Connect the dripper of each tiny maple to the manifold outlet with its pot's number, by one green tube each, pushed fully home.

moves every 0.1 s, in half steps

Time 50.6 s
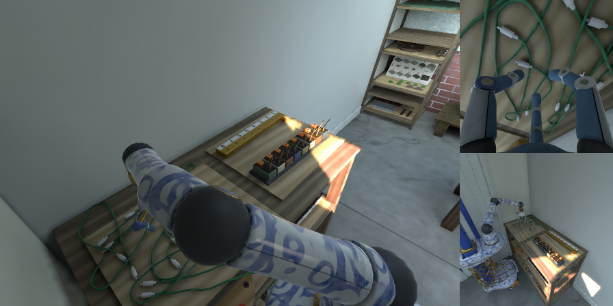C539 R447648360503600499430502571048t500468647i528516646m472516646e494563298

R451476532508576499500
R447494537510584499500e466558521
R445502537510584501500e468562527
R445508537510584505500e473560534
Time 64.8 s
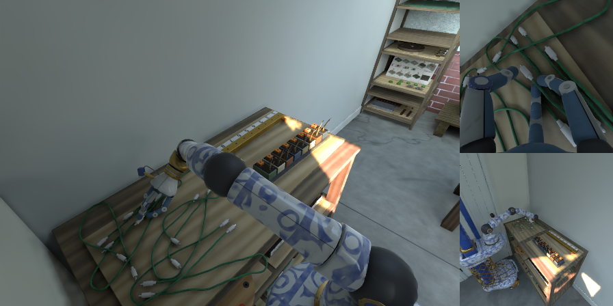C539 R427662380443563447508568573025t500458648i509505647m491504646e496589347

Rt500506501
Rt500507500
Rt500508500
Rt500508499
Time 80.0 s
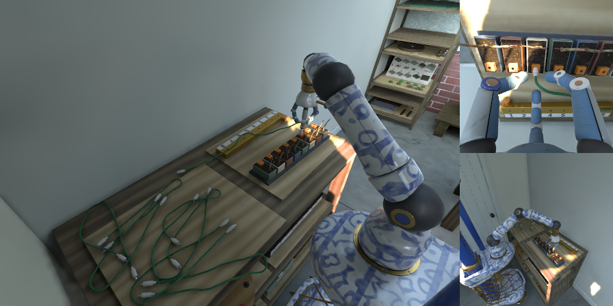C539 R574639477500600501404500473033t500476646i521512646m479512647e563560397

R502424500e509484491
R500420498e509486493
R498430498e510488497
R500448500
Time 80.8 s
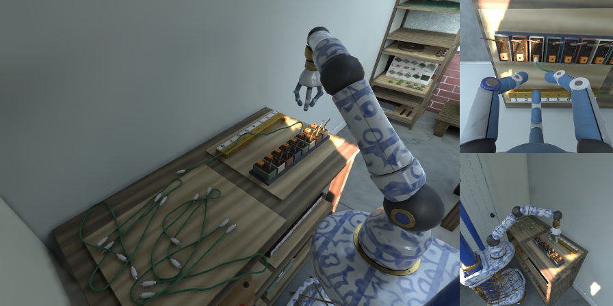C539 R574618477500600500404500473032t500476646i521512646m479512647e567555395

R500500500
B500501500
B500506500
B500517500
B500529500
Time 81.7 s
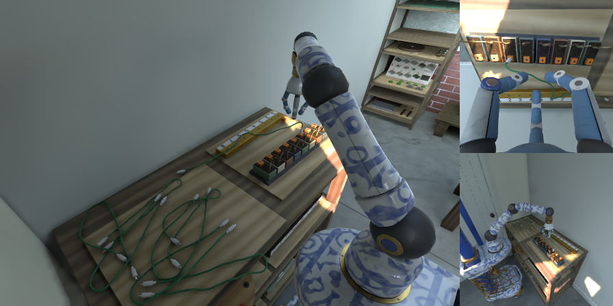C539 R558618459500600500404500473032t500476646i521512646m479512647e552555380

B499546501
B500540501
B500529500
B500518500
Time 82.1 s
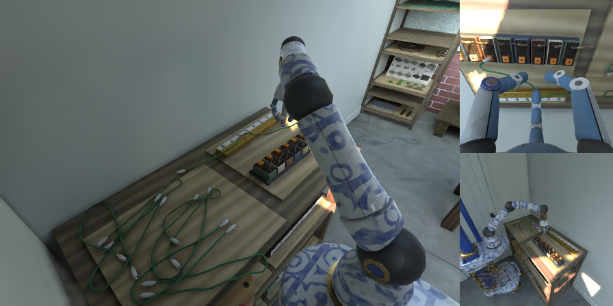C539 R547618448500600501404500473032t500476646i521512646m479512647e540555368

hold
hold
hold
hold
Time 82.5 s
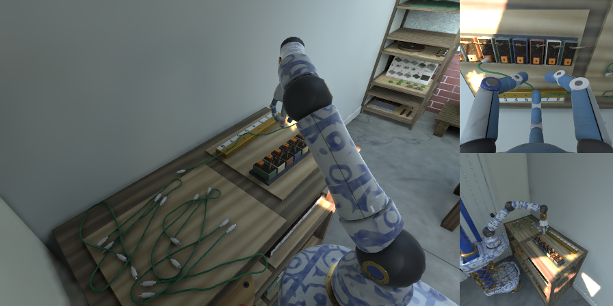C539 R546618448500600500404500473032t500476646i521512646m479512647e539555366

hold
hold
R482500498500492500500
R459500493502482502500
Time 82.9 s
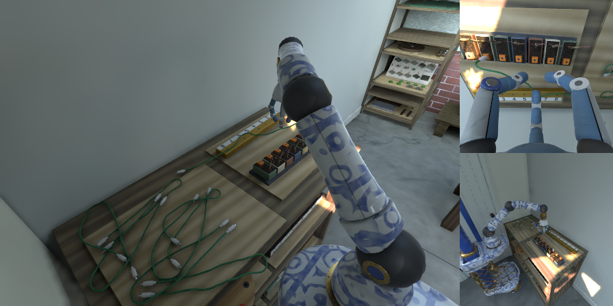C539 R545618448500600500404500471032t500476646i521512646m479512647e538555366

R435500491504472504500
R417500489504464504500
R403498488506458503500
R394500485506454503500
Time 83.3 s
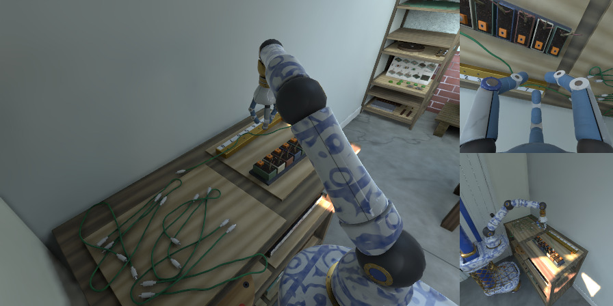C539 R525618445497600504417500444032t500476646i521512646m479512647e535554362

R392500485506454503500e470506482
R393500487506454503500e471512486
R393500487508454503500e473512488
R394500485508454503500e475514490
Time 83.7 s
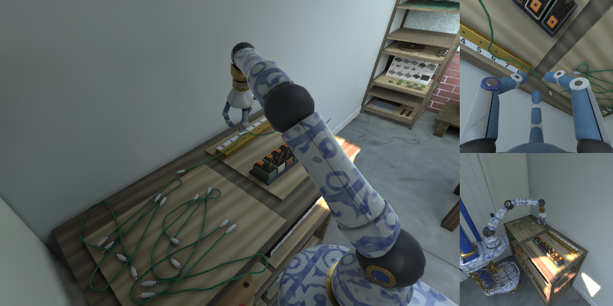C539 R503618442493599508440502420032t500476646i521512646m479512647e529556359

R394500485508454503500
R393502487510454501500
R395510487510454501500
R397522487510456501500
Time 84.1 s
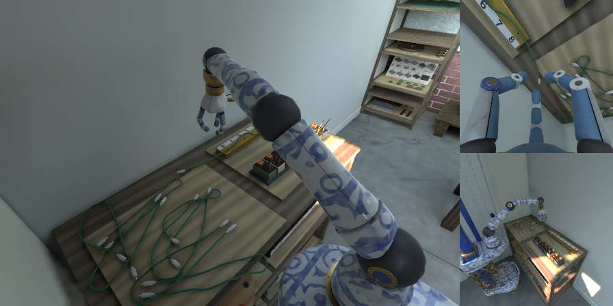C539 R480619439490599511471508405032t500476646i521512646m479512647e523562359

R400540486510458501500
R407558488510460501500
R417574491508464501500
R427586492508468501500
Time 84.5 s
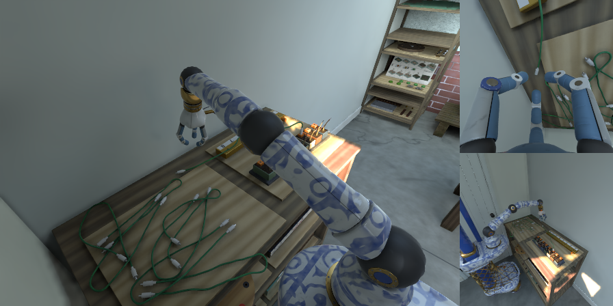C539 R461632437486598514498514401032t500476646i521512646m479512647e516571361

R431598492508472501500
R437600491508474499500e468564503
R445594495506476499500e474568504
R453580496506480501500e480560506
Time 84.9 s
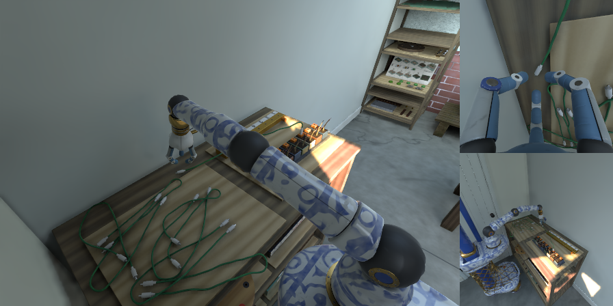C539 R448652435484597516517518403032t500476646i521512646m479512647e510585362

R468556497504486502500
R480534498504492502500
R490516501502496500500
R496506500
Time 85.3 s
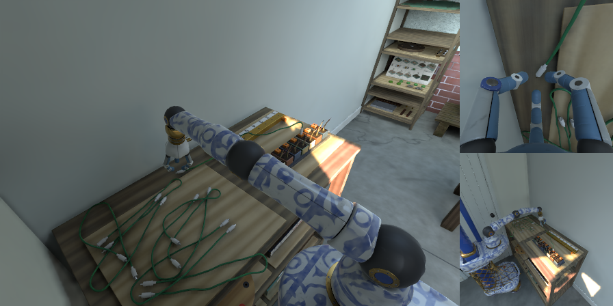C539 R444659435483597517523520405032t500476646i521512646m479512647e509593364

R498502502
hold
hold
R500500500
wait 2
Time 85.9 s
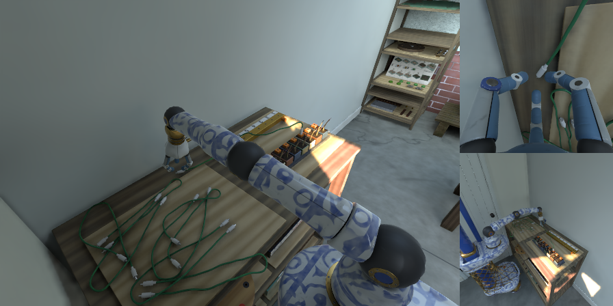C539 R444659435483597517522520405032t500476646i521512646m479512647e509594364

R508518501
R512536501500500502500
R510540499
R504532500
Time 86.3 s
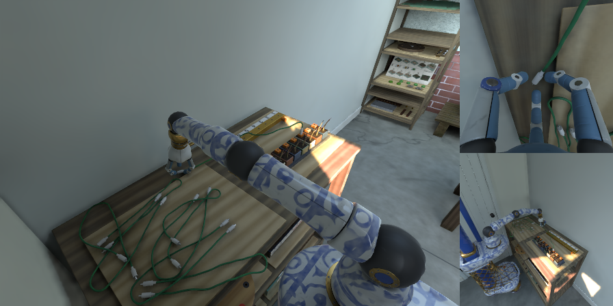C539 R445665435482597517522521405031t500476646i519511645m479512647e508592363

R502522500i502501501
hold
R498514500i507506504
Ri508508505
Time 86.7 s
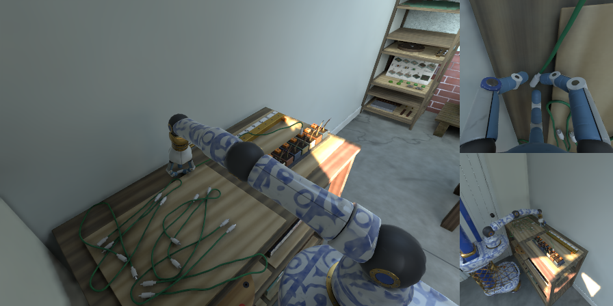C539 R446666435483597517522521405027t500476646i516506643m479512647e508593363

Rt500502500i504506504m502499500
Rt500504500i501503503m504498500
Rt500504500i500503503m504497500
Rt500504500i499503502m504497500
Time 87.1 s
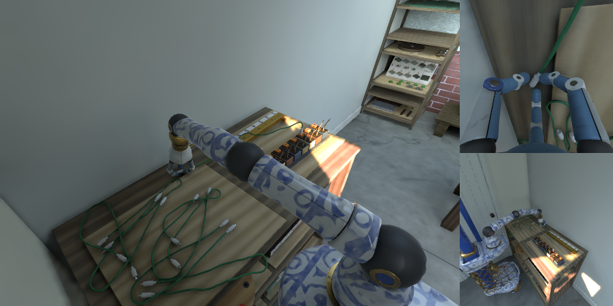C539 R446666435483597517522521405022t500479646i514505644m481511647e508593363

Rt500504500i499502502m505497500
Rt500504500i498502502m505498500
Rt500504500m505498500
Rt500505500i502504502m505497500
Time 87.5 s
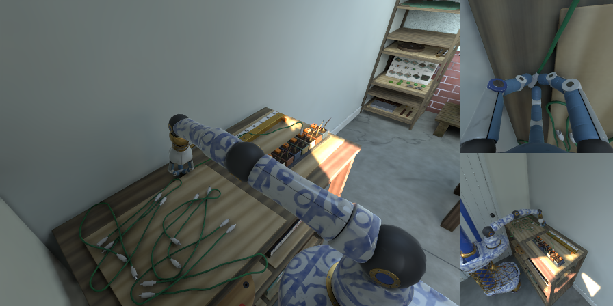C539 R446667435483597517522520405013t500483647i512504645m487508647e508593363

Rt500499500m505497500
Rm505497500
Rm506496499
Rm506496499
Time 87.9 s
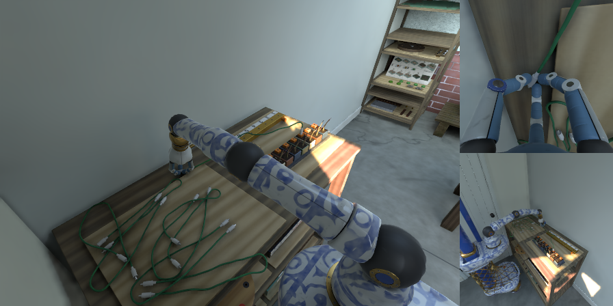C539 R446667435483597517522521405011t500482647i512504645m491506647e508593363

Rt500503499i498502500m503498498
Rt500507497i494499497m506496495
hold
hold
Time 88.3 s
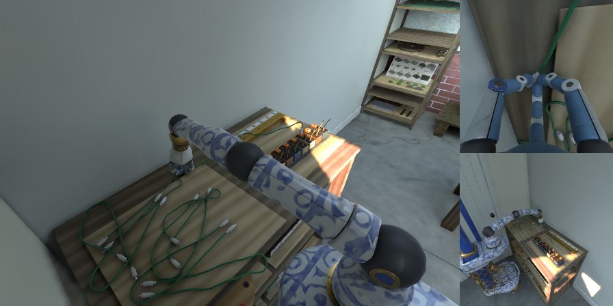C539 R446667435483597517522520405005t500485646i511503644m497504645e508593363

Ri495500499m503496498
Rt500504499
hold
R496506498
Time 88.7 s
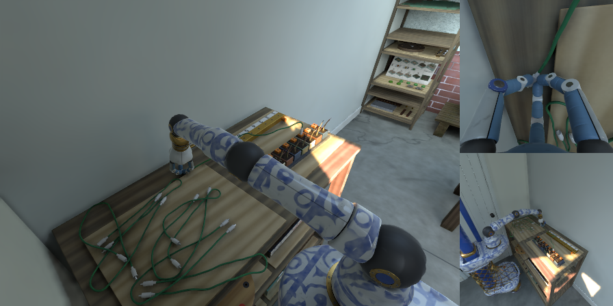C539 R446667435483597517522521405004t500485646i510503644m497504645e508593363

R499500494500500500500
R503492488498498498500
R512482475496494494500
R521476464493490491500t500503499m504497498
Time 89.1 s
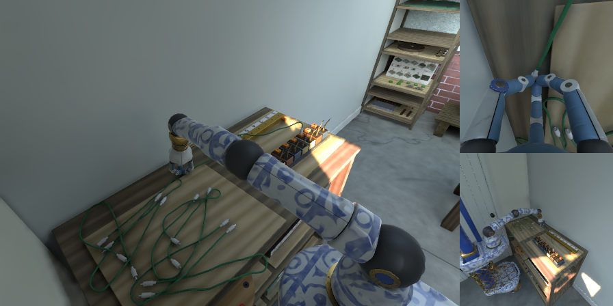C539 R447665432484598515525519405001t500488645i509503644m496502645e507589360

R528476449491488487500t500503499i495499498m505497497
R531482441489486485500t500504498i494499497m507496496
R535488437489484485500t500501502i499502503m500500502
R535494439489484485500t500501502e495466466
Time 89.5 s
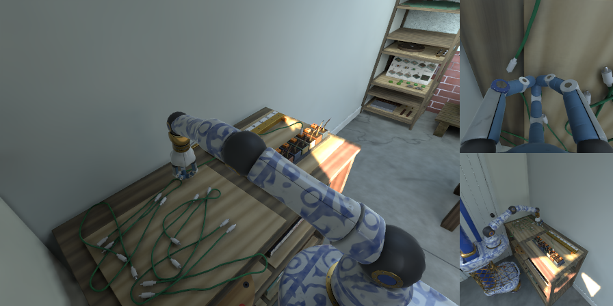C539 R452661422491599508534511407000t500489645i509503644m496502645e507579354

R530504447489488487500t500502502i498501502
R523512460491490489500t500505500i495498500
R514514477493494493500t500506499i494497499e504492500
R507510489t500503499i496498498m504497498
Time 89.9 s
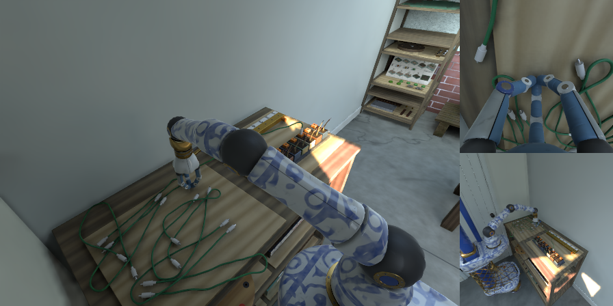C539 R458663411499600501543501410000t500491647i508504648m494503648e507575350

Rt500505497i494497496m507496496
R500500502500500500500i494497496
hold
R500500500
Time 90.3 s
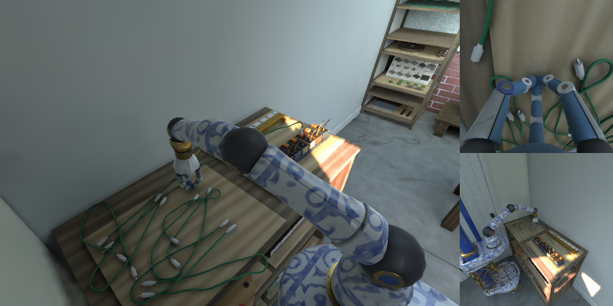C539 R459664411500600500543501410000t500492647i507504647m495503648e507575350

hold
R500490500t500503499i496498498m504497497
R498472502t500492500i505503499m493503499
R493452513t500480500i517510500m481510500
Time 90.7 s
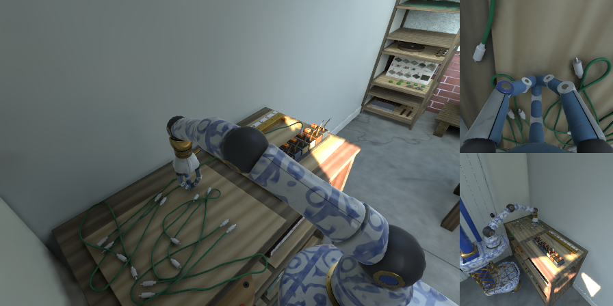C539 R458661412499600500543501410001t500490647i508504647m494504647e507574350

R483432532t500477500i520512500m478513500
R479424542
R485428537
R494440525498500498500
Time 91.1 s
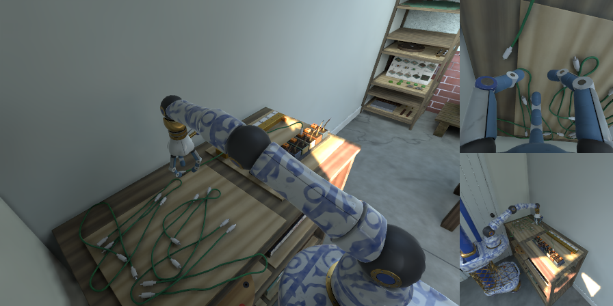C539 R455646419500600501543501410046t500468647i527515647m473516647e510578358

R501462512
R504480504
R502490498
R502494498
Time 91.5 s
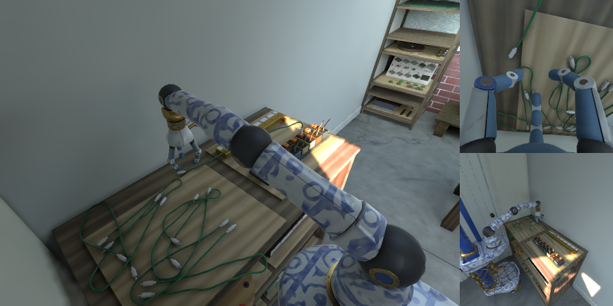C539 R455641420500600500543500410048t500467647i528516647m472516647e511581361

hold
hold
hold
R502502504502516500500
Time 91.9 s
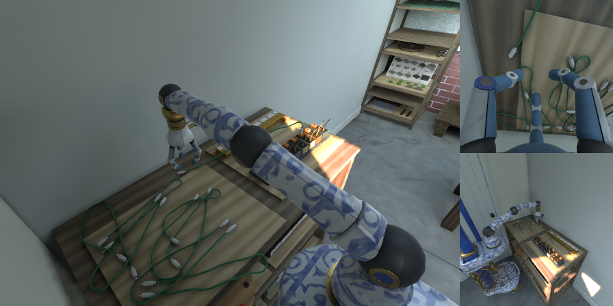C539 R456640420500600500542500409048t500467647i528516647m472516647e511580361

R504502506502534500500
R507504509504554500500
R509508511506572499500
R509508513506584499500
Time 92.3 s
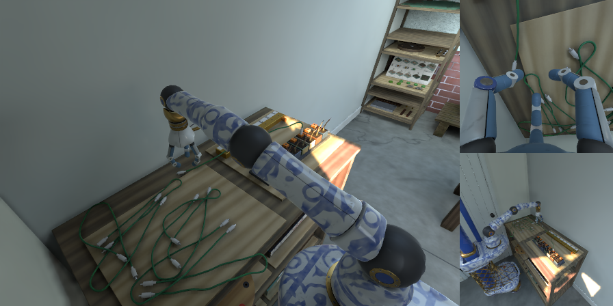C539 R457642422501600503499503400048t500467647i528516647m472516647e511580360

R509508515508588501500
R511508517508592501500e491506491
R511508515508592503500e489508491
R509508515508592503500e493508493
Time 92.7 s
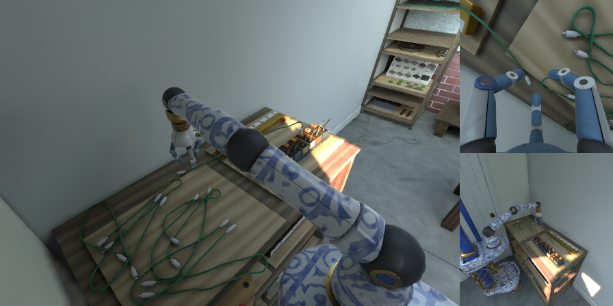C539 R459644426503600507437507422048t500467647i528516647m472516647e509581358

R511508515508592505500e494504495
R511508515510590505500
R511510515510592505500
R511510515511592507500
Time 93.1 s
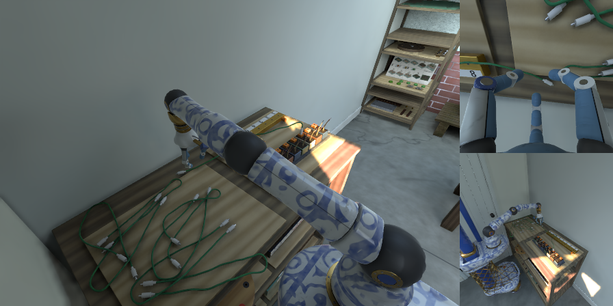C539 R462646429506599511403508479048t500467647i528516647m472516647e508582357

R511510515511590509500
R511508515511590509500
R509508515513592511500
R509508515513590511500
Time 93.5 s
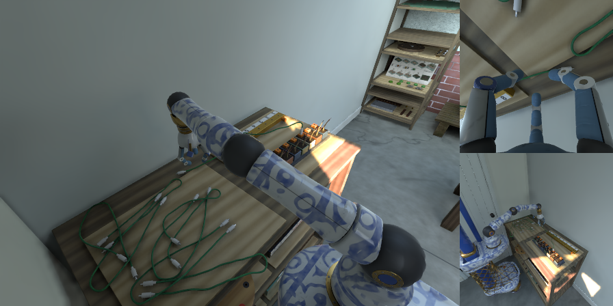C539 R464647432507599514407501537048t500467647i528516647m472516647e507583357

R511508513513590511500e491514493
R511508515513590513500e489516493
R511508515513590515500
R511508515515590515500
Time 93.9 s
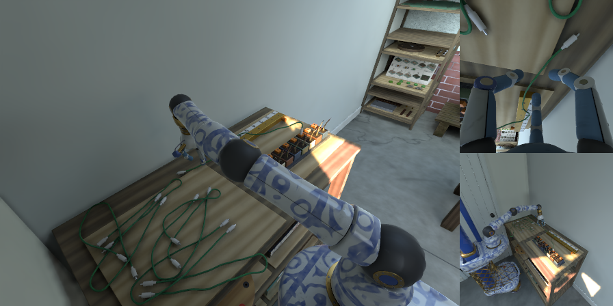C539 R467650436509598519457487589048t500467647i528516647m472516647e505586356

R509510515515590517500
R509510515515590517500
R511508515516588519500
R511508517516588519500
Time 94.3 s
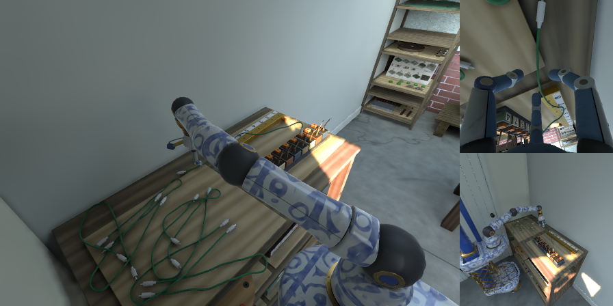C539 R468651439511597522514476596048t500467647i528516647m472516647e504588355

R511508515516588521500
R511510515518588521500e490518495
R509516513518586521500e488524497
R505534510513572517500e492530497
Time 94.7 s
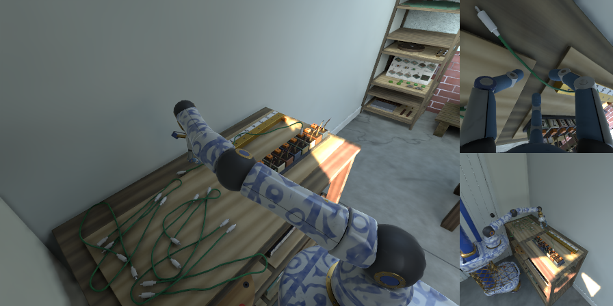C539 R471655442513595527576473559048t500467647i528516647m472516647e503592354

R505548508509554515500
R502544504507534509500
R502530500504518506500
R500518500502508502500
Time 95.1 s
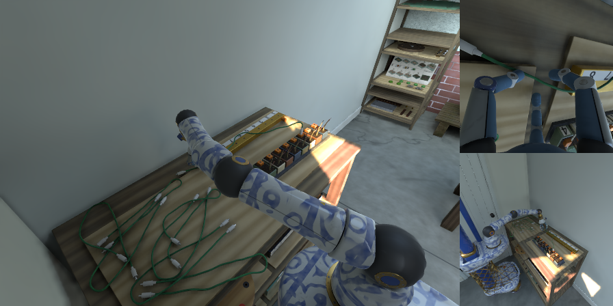C539 R471662443513595528589477539048t500469646i528516647m472516647e501596354

R500512500500504500500
R502512502
hold
Rt500496502
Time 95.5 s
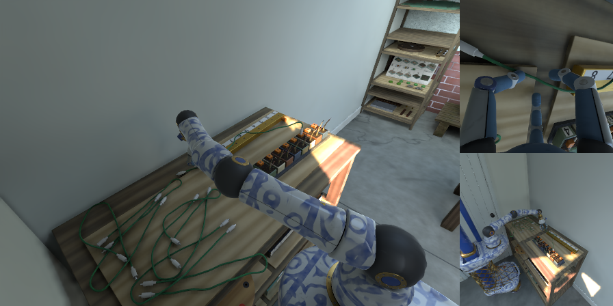C539 R471662442512595527590477538047t500470646i528516647m472516647e501596354

hold
Rt500495502
hold
Rt500494502
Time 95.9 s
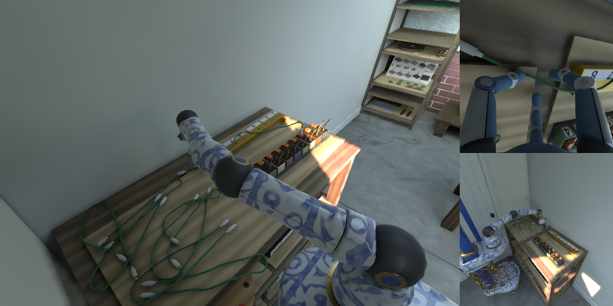C539 R471662442512595527590478538047t500470646i528516647m472516647e501596354

R504512504500496496500
R515514509498480494500
R523520516495466492500t500494503
R527528516495466490500
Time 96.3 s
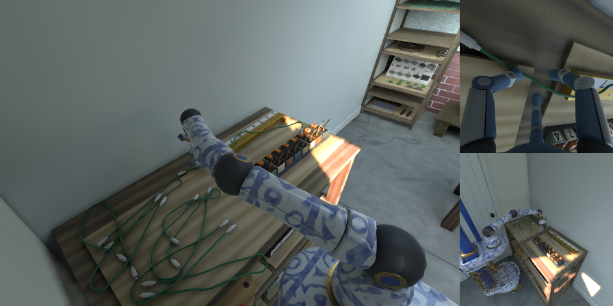C539 R472662444508596528582478552051t500464647i528516647m472516647e502594354

R527538510495474488500t500498502
R524542504497484488500t500501501
R524540502t500502501
Rt500504501
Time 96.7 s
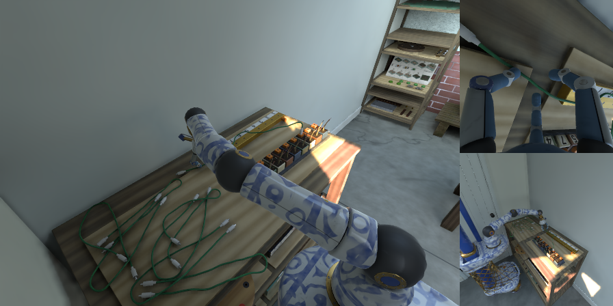C539 R472662445504596528578480559052t500462647i528516647m472516647e502592354

Rt500506501
Rt500492500i492496500m508495500
Ri487493502m513492502
Ri487492501m513492501
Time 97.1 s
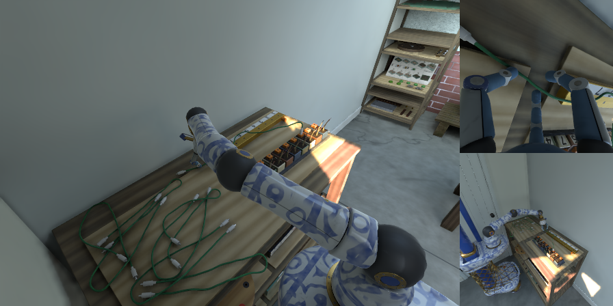C539 R473662446504596527579480558043t500457645i520512648m480512649e503592355

Ri486492499m514492499
hold
hold
hold
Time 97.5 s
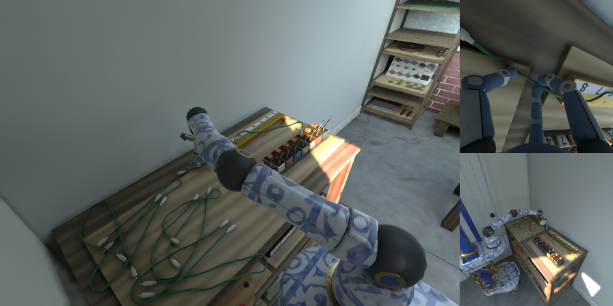C539 R474662446504596527579480558028t500456645i509505647m490506648e503592355

hold
hold
hold
R512518495495496488500
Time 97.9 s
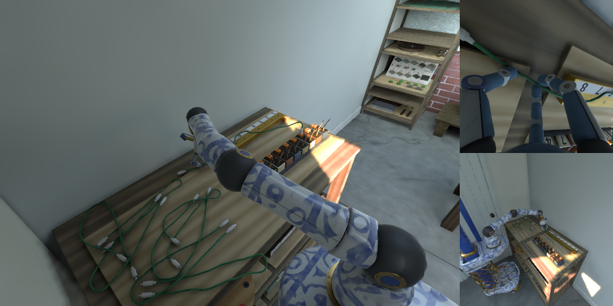C539 R474662446504596527579481558028t500456645i509506647m490506648e503592355

R510502495492498497500
R500494496483502511500
R485490493476506524500
R469486491476510530500
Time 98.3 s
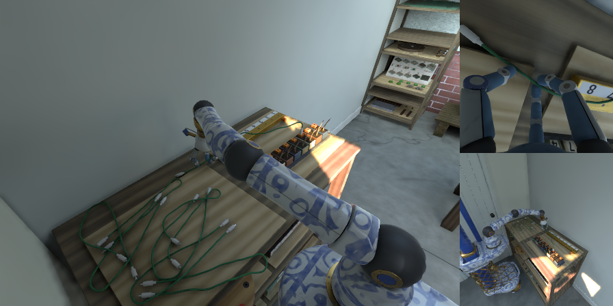C539 R472661445492599514584499555029t500453647i509505647m490505647e507590361

R460490483478512530500
R454492476480512528500
R454494476484510527500e502498506
R464496481488508521500e500500502
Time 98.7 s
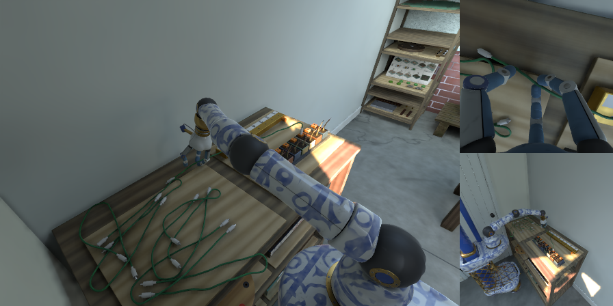C539 R462659440473596502586523546029t500453647i509505647m490505647e510589364

R477498486491506513500
R487498493495504508500
R494500497
R496500498498500502500
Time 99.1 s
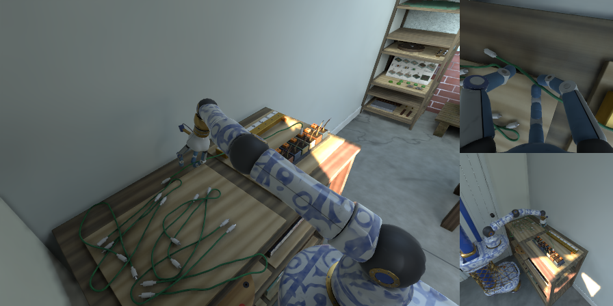C539 R459659438468595500586529543029t500453647i509505647m490505647e510588364

hold
hold
hold
R508488503502498498500
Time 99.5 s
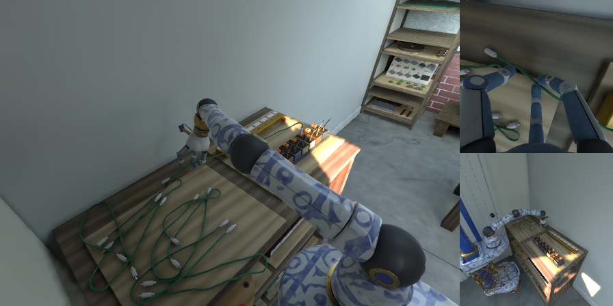C539 R459659438468595499585529543029t500453647i509505647m490505647e511589364

R519472506502496498500
R527458510502496496500
R533454511501494494500
R541458505501492492500
